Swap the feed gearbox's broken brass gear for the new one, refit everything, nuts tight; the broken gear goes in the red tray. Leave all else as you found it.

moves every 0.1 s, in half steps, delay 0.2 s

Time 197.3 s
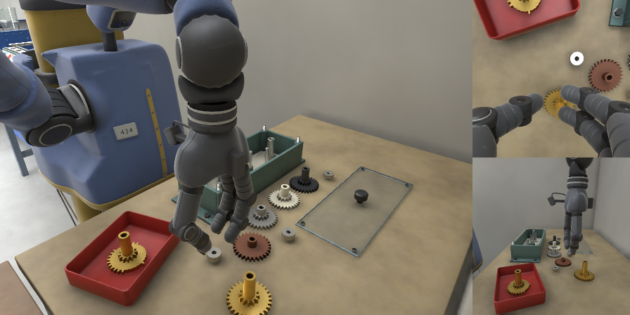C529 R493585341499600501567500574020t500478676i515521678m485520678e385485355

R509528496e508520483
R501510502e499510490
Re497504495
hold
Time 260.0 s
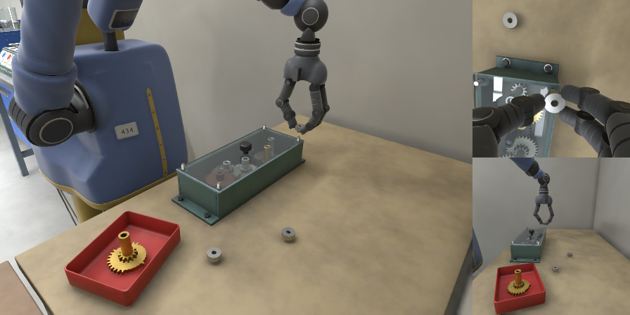C529 R541585449500600500582500443017t500481676i515521678m485520678e430457432

hold
hold
hold
hold
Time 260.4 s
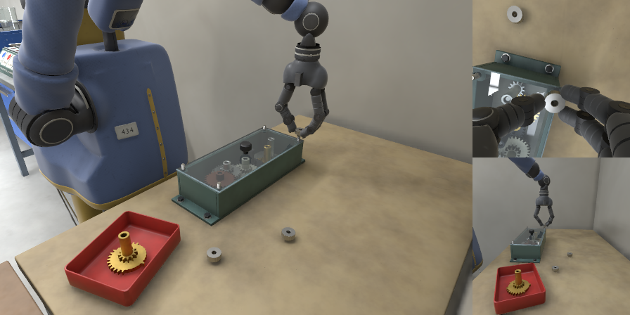C529 R541587449500600500585500448017t500481676i515521678m485520678e431457433

R498500501
R496502501
R496506501
R499510502
R501510502
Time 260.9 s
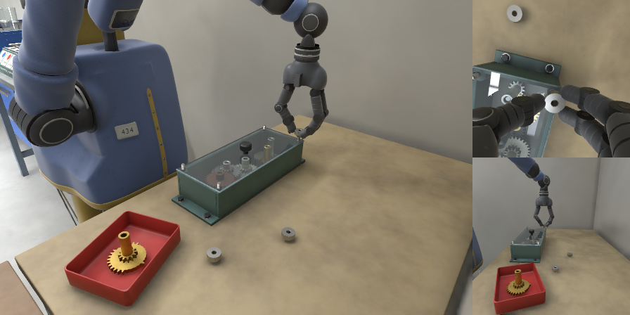C529 R541587449500600500585500447017t500481676i515521678m485520678e431457433

R501510502
R499510502
R499496502
R500496500
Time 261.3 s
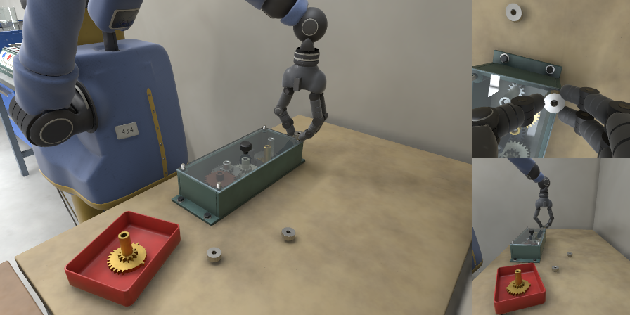C529 R541590449499600500585501448017t500481676i515520677m485519677e432458432

hold
hold
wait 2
R501498502500544500500
R502496501499590498500
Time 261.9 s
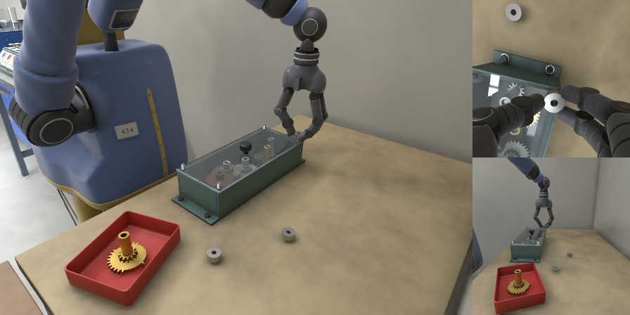C529 R541590449500600500585500448017t500481676i515520677m485519677e432458432

R504496501499612498500
R504496501500612500500
R504496501500612500500
R504496501498612499500
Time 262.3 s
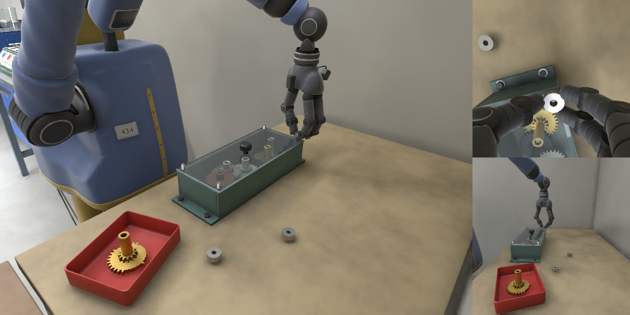C529 R541589449500600500549500413017t500480676i515520677m485519677e434460424

R504498499498614499500i500494499e520526458
R504498499498614501500
R502496499500610500500
R501498498498608501500
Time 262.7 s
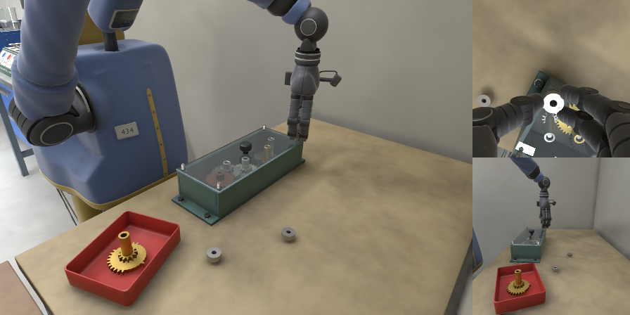C529 R542589450500600501460501408017t500480676i515519678m485519677e437466413

R501498498498608499500
R501498498498608499500e520530464
R499498498500606500500
R499498498500608500500
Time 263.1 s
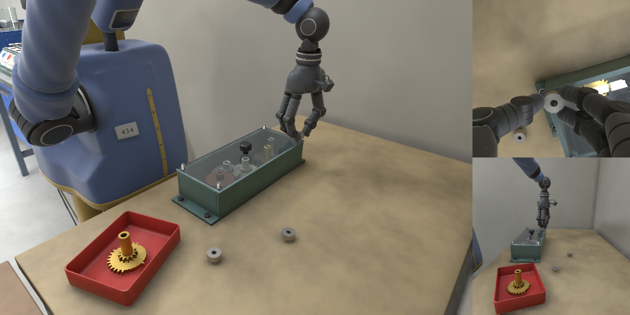C529 R542590449500600500407501463017t500480676i515520678m485519677e441472404

R499498498498606501500e521530470
R498498499498606501500
R498498499498606501500
R498498499498604501500e516530473
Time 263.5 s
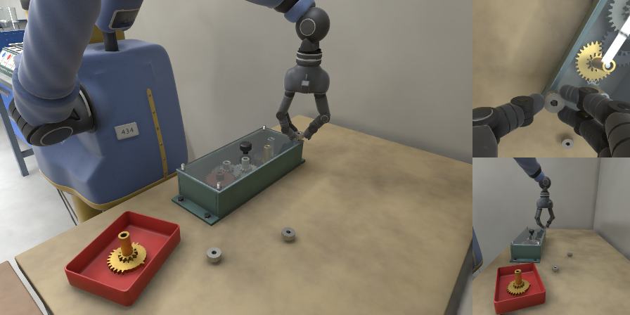C529 R542590448500600500408500538017t500480676i515520678m485519677e445479396

R496498501498602501500
R496498501498600501500
R496498501499602498500e516530475
R497498503499602498500
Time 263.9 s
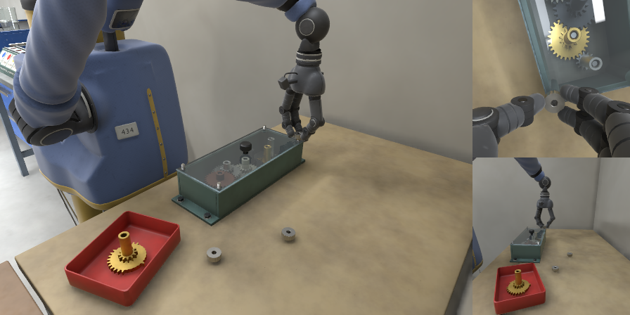C529 R542590448500600500459500591017t500481676i515520678m485520677e448485390

R497498503498602501500i500492497
R497498503498602501500e517528485
R497498505498602501500
R497498505500598500500e512518489
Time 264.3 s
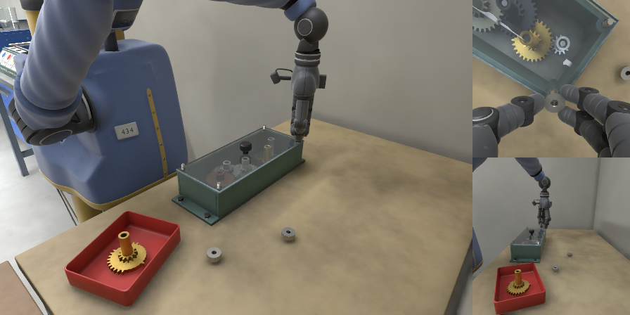C529 R541590448500600500522500598017t500481676i515520678m485520678e452491385

R499498504500592500500e499496502
R499498504498590501500e499494504
R499498504498590501500
R499498504500588500500t500509497i500493498m500494498e507512494
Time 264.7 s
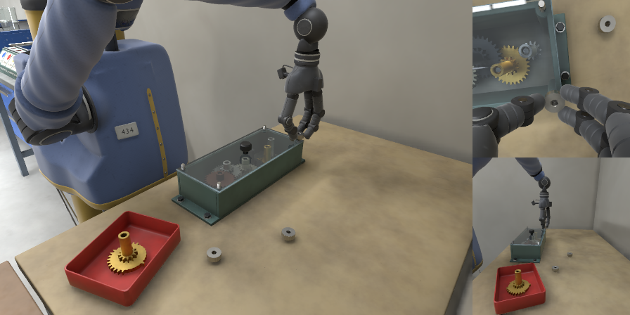C529 R541590448500600500580500560017t500481676i515520678m485520677e453493384

R501498504499558498500t500504499i500497499m500498499e495492505
R501498504499520498500t500499500i500501500m500501500e488478516
R501496502500474500500t500498500i500502500m500502500e482464525
R500496500500438500500t500498499i500504500m500504500
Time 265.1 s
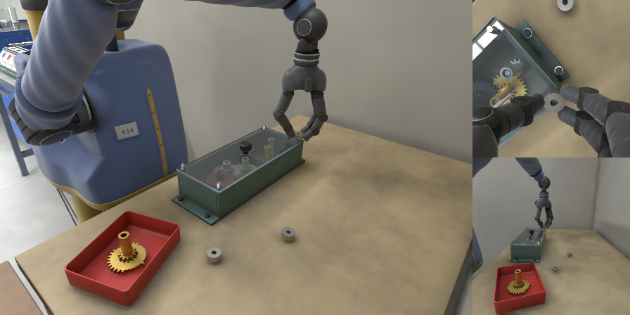C529 R541590448500600500600500507017t500480676i515520678m485519677e453494384

R500494500500416500500t500497499i500504500m500505500e483470523
R502498499500406500500i500503500
R502498499500400500500t500497500m500501500e486472524
R502498501500398500500t500497501m500501500
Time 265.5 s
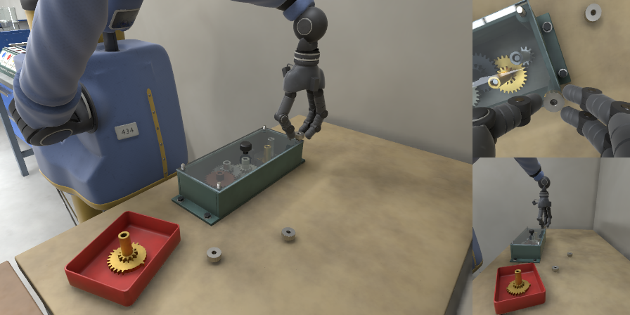C529 R541589448500600500587500549025t500477676i515524678m485524677e449487388

R501496502500400500500e486472526
R501498502500406500500
R502498501500410500500
R502498501500408500500
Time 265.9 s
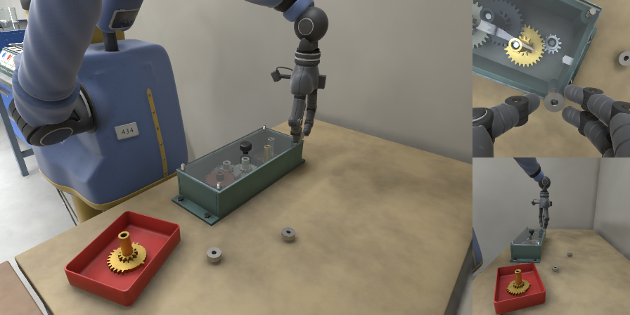C529 R541589448500600500533500594029t500474676i515525678m485525678e446481394

R503498503501402502500
R501498504501396502500
R503498503500394500500
R501498504500394500500
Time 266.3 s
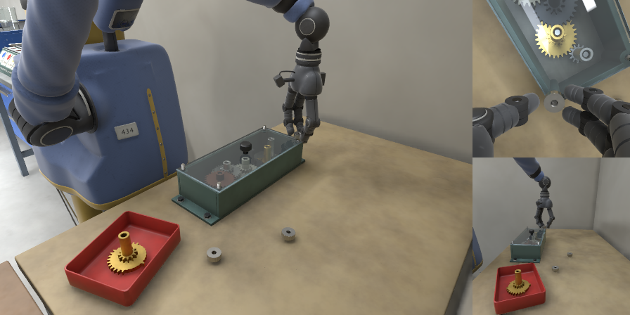C529 R542589448500600500474500597030t500474676i515525678m485526678e443476399

R501498504500392500500e485472539
R502498506500392500500
R502496506502394499500e484472541
R501498504502394499500
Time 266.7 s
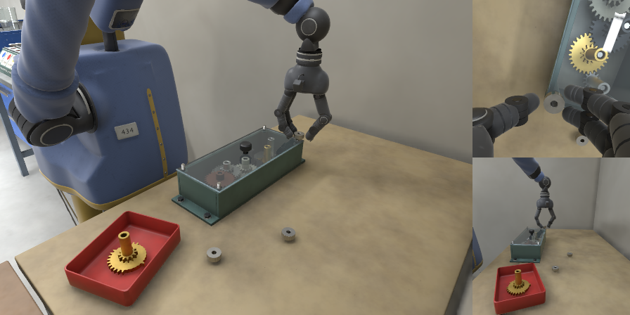C529 R542589448500600500409500542030t500474676i515525678m485526678e440471406

R499498504500392500500
R499498504500394500500
R499496504500394500500e487480547
R499498504500392500500
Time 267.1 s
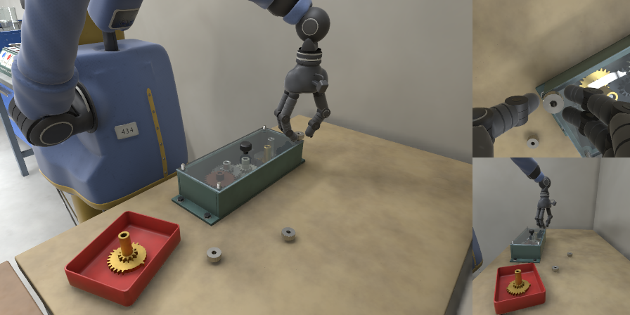C529 R542589449500600500406500466030t500474676i515525678m485526678e437465416

R497498505500394500500e488480551
R497498503502394501500
R497498503502394501500
R498498501500392500500e491486554
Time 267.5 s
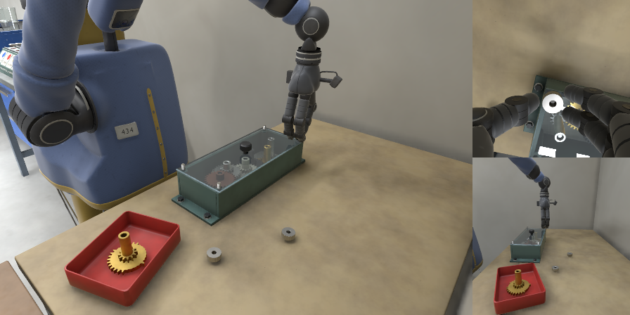C529 R542589449500600500456500410030t500473676i515525678m485526678e434460426

R496498501500394500500t500501500i500499500
R497498503500394500500t500505500i500495500m500492500
R498500501502394499500m500491500e498494554
R498502501500420500500t500505500i500495500m500496500
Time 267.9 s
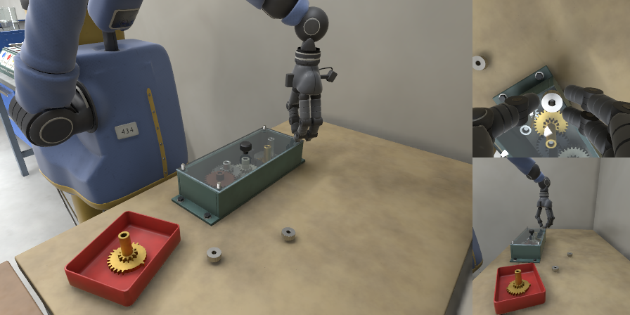C529 R541589449500600500532500405029t500474676i515525678m485525678e432457438

R498498501500464500500t500499500i500495500m500496500
Rt500501499i500499500m500501500
Rt500505498i500497499m500497499
R499498502500500500500t500510497i500495498m500495498
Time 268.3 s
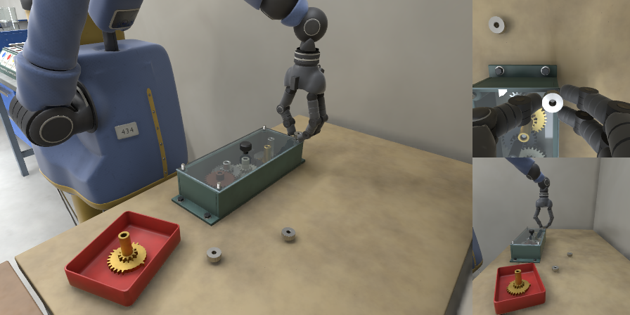C529 R541590449500600500570500429020t500477677i515520678m485519678e431455447

R499498504500528500500t500507498i500498499m500497499
R501498504500572500500t500507498i500497499m500497499
R502498501500602500500t500507498i500495498m500495499
R503498503500612500500t500508497i500494498m500494498
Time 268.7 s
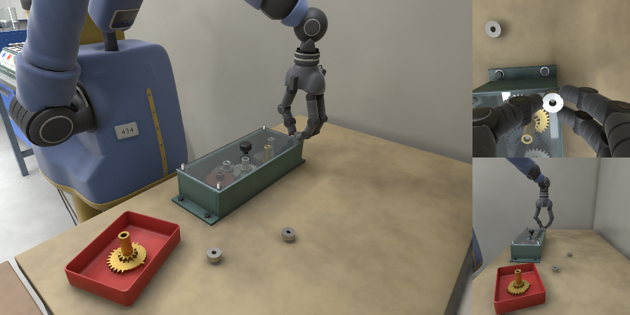C529 R541590449500600500560500420019t500478676i515520678m485519678e431456445

R505498503498616499500t500510497i500494498m500494498
R504498501498616499500t500511496i500493497m500493497e515518445
R504498501499614498500
R504498501500614500500
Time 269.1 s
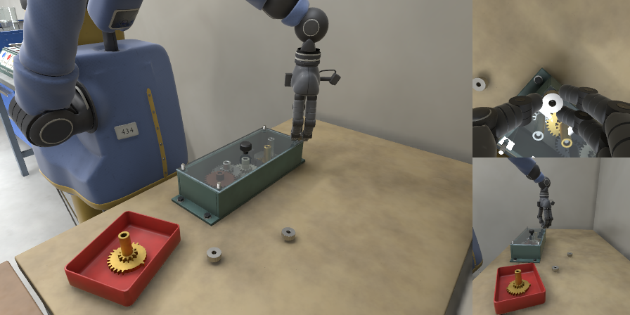C529 R542590449500600500484500401018t500478676i515519678m485518677e432458433

R504498499500614500500m500492497e520524449
R504498499498614501500
R502498499498614499500
R501498498498614499500
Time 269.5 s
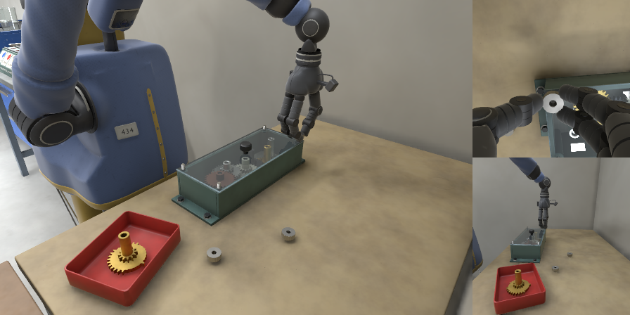C529 R542590449500600501417501444017t500479676i515519677m485518677e435462421

R501498498498612501500e521528453
R501498498500610500500
R499498498498610501500
R499498498498610501500e519530462
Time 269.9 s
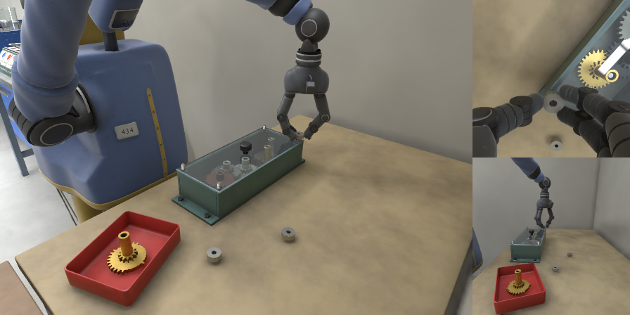C529 R542590449500600500402500522017t500479676i515519677m485518677e439468410

R499498498498608501500
R498498499498608499500
R498498501498608501500e520532464
R498498501498606501500
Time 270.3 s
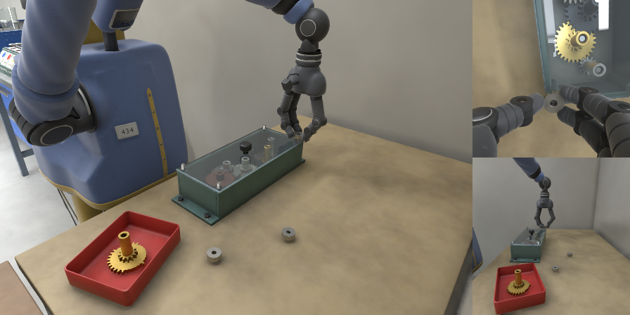C529 R542590448500600500446500584017t500480676i515519677m485519677e442474401

R496498501498604501500e517530471
R496498501500604500500
R497498503498604499500e518532473
R497498503498604501500
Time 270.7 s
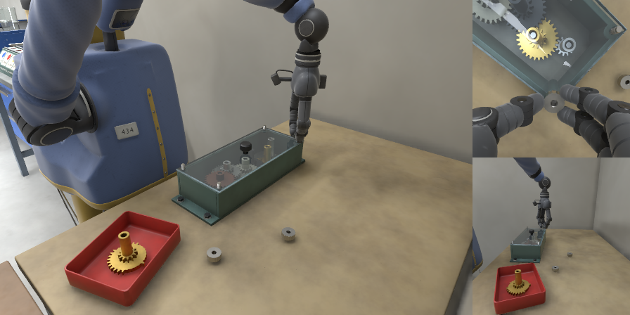C529 R542590448500600500519500598017t500480676i515520677m485519677e446480394

R499498504498602501500e520528480
R499498504500602500500
R499498504500602500500e518528481
R499498502500580500500t500505499i500496499m500495499
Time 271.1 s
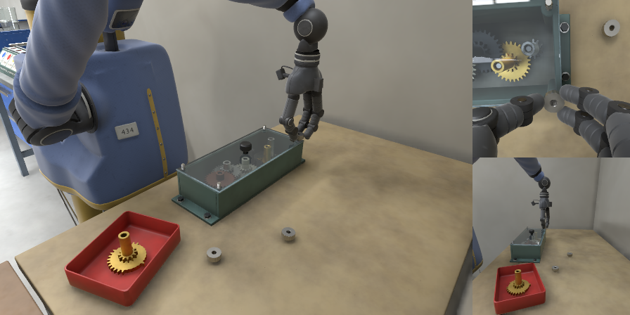C529 R541590448500600500581500559017t500480676i515520677m485519677e449487388

R499498502498538501500t500501500i500500501m500501500e502498506
R501498502498490501500t500499500i500502500m500502500e486470526
R501496502500448500500t500497500i500503500m500503500e479462532
R500496500500420500500t500496500i500504500m500504500
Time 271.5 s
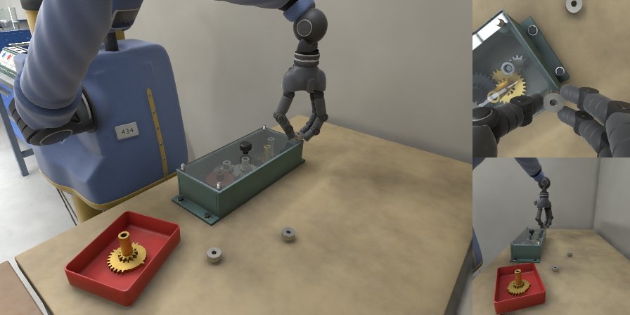C529 R541590448500600500598500519019t500479677i515521678m485520678e451490386

R500496500500406500500m500503500
R502498501500400500500i500501500e486472526
R502498501500404500500m500501500
R501496502500410500500t500499500i500501500m500501500e494484516
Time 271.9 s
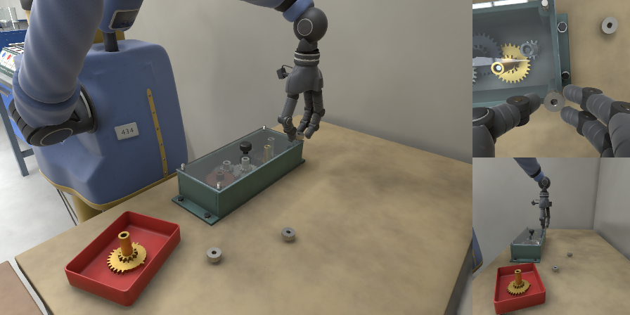C529 R541590448500600500572500569027t500475677i515524678m485523677e447483392

R502498501500410500500m500502500
R502500501500402500500t500499500
R503498503501396502500t500499500e488474532
R501496504501392502500
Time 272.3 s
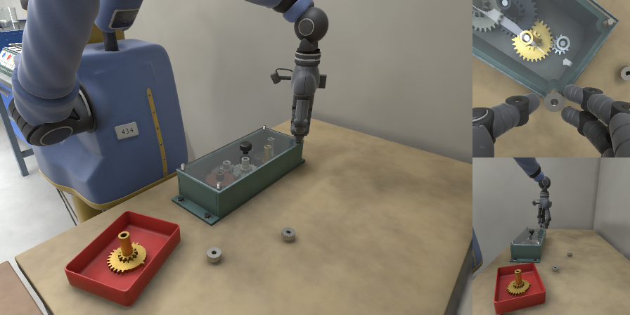C529 R542590448500600500513500599029t500474677i515525678m485525678e444478396

R503496503500392500500e485470539
R503500503500392500500
R503498503500392500500e484474541
R501498504502394499500
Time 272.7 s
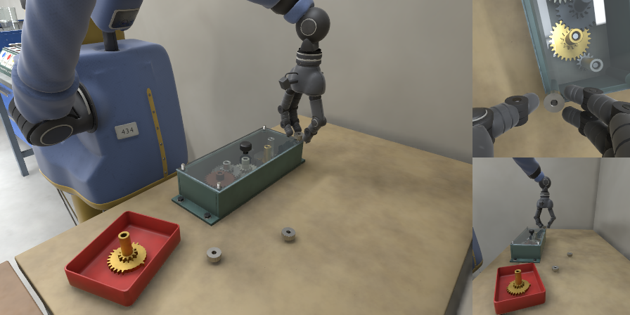C529 R542590448500600500439500579030t500473677i515525678m485526678e441472404

R500496506502392499500e484474541
R501498504500392500500
R500498506500392500500
R499498504500394500500e487480547
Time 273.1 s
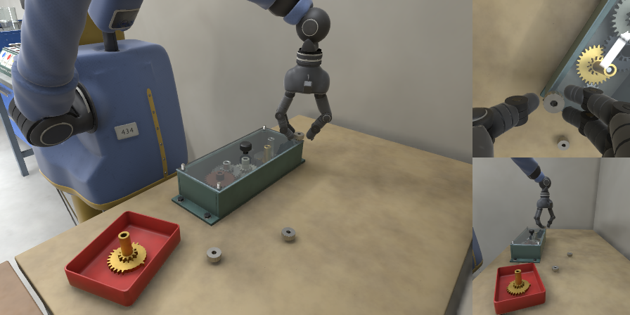C529 R542590448500600500401500513030t500473677i515525678m485526678e438466413

R499498504502392499500
R499498504502392499500e488480551
R497498503500392500500
R497498503500394500500
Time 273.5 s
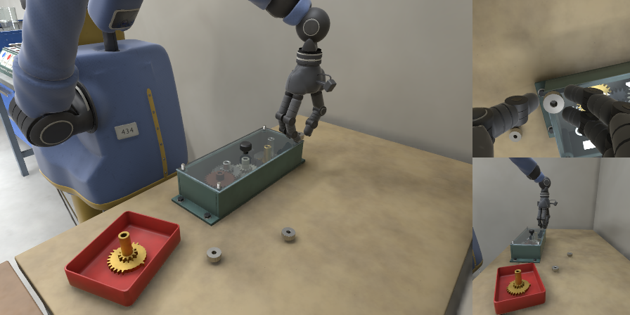C529 R542590449500600500420500439030t500473677i515525678m485526678e435461423

R497496503500394500500
R499498502500392500500
R499498502500392500500e496490555
R498498501502394501500
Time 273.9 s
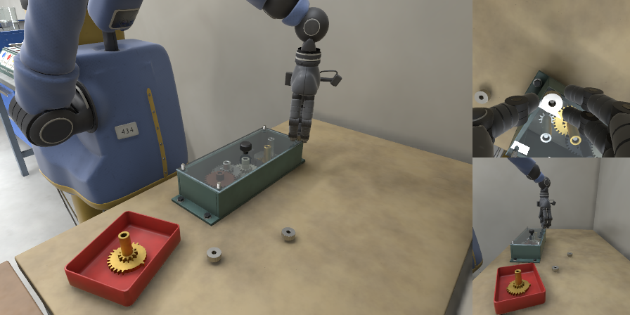C529 R542590449500600500486500401030t500473677i515525678m485526678e432457435

R496498501501392502500t500505500i500495500m500494500
R496500501500392500500m500491500e501498558
R496500501500412500500t500505500i500495500m500496500
R498500501500454500500t500499500i500495500m500496500
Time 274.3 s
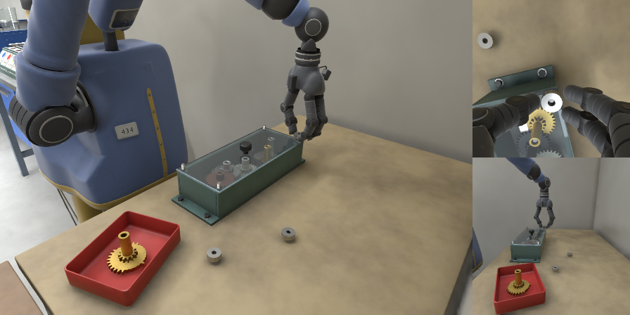C529 R541590449500600500551500414028t500474677i515525678m485525678e431455446

Rt500499500i500495500m500501500
Rt500505498i500498499m500497499
Rt500510496i500497498m500495498
R499498502500500500500t500508498i500499499m500497499
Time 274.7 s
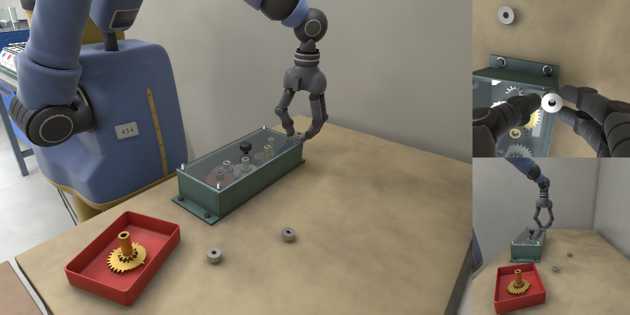C529 R541590449500600500581500441021t500476677i515519678m485519678e431455453

R501496502500504500500t500508498i500497499m500497499
R501496502500538500500t500508498i500495499m500495499
R501498502500580500500t500509497i500495498
R503498503500604500500t500510496i500494498m500494498e506506445
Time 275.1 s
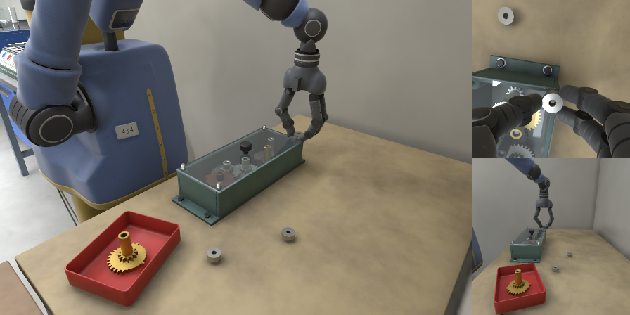C529 R541590449500600500579500439018t500478677i515519678m485518677e431455453

R503498503499608498500t500511496i500493498m500493498
R503498503499608498500t500512496
R503498503499608498500
R504498501500608500500m500493497
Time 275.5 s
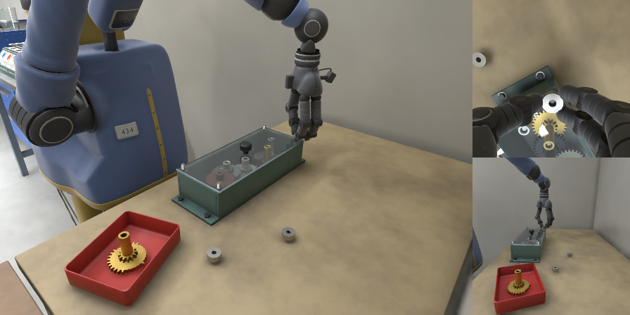C529 R541590449500600500518500402017t500479676i515519678m485518678e431456442

R504498501498606501500e514516451
R504498501498606501500
R502498501498608499500
R502498499499608498500e515522447
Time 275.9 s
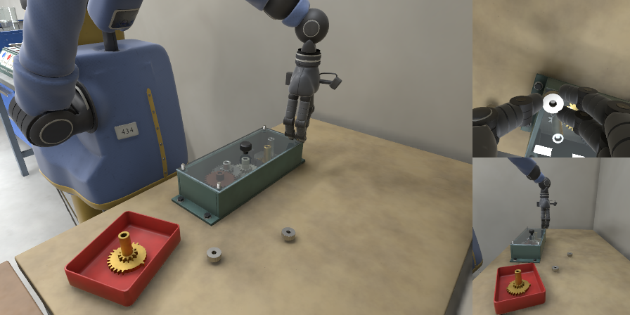C529 R542590449500600500444500417017t500479676i515519678m485518677e433459430

R502498499500608500500
R502498499500608500500
R501498498498606501500e519526454
R499498498498608501500
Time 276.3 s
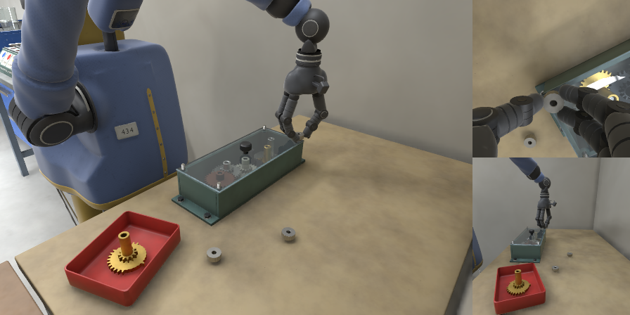C529 R542590449500600501402500480017t500480676i515519678m485519677e436463419

R500498500498608499500
R499498498498608499500e518528458
R498498499498606501500t500509496i500492497m500491497
R498498501500606500500e519530462
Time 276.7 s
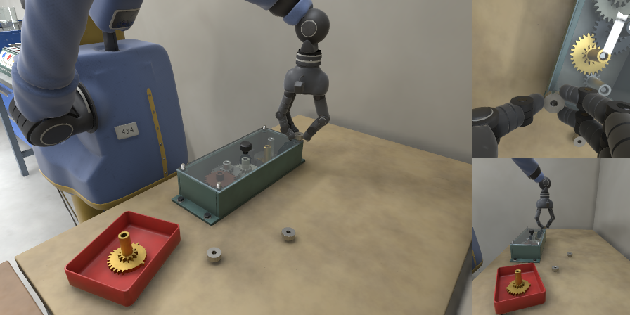C529 R542590448500600500416500555017t500480676i515520678m485519677e439469408

R498498501500606500500
R496498501498608501500
R497498503498608501500e521530468
R497498503498606499500
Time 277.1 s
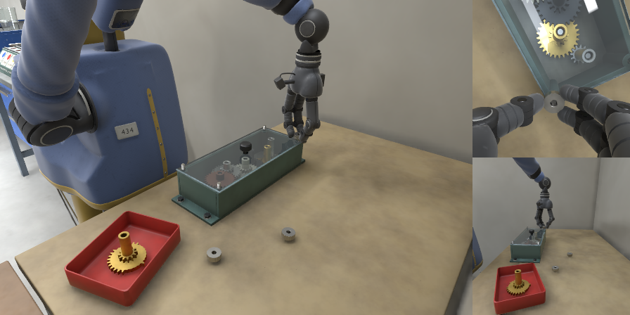C529 R542590448500600501478499598017t500480676i515520678m485519677e442475400

R497498503498602499500
R497498503498600501500e519530477
R497498505500602500500
R497498505500602500500e518528481
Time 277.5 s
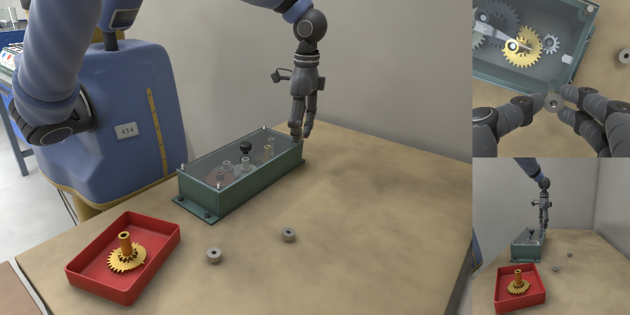C529 R541590448501600500552500586017t500480676i515520678m485519677e446481393

R497498505500602500500t500509497
R499498504498576501500t500504499i500496499m500496499e513516493
Rt500499500i500501500m500501500e503498505
R499496502498480501500t500499500i500502500m500502500
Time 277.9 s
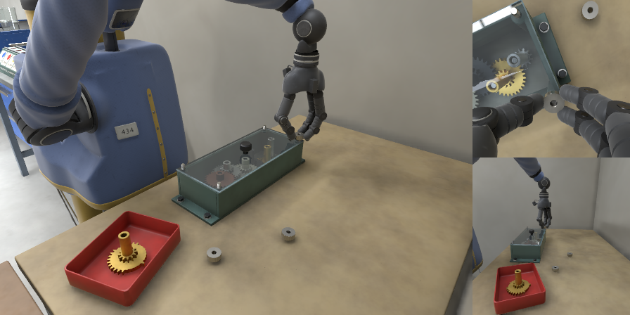C529 R541590448500600500595500530017t500480676i515519678m485519677e449487388

R500496500501432502500t500498500i500503500m500503500e487476522
R502496499501404502500t500496500i500503500m500504500
R502496501500398500500e483470529
R501498502500396500500m500502500
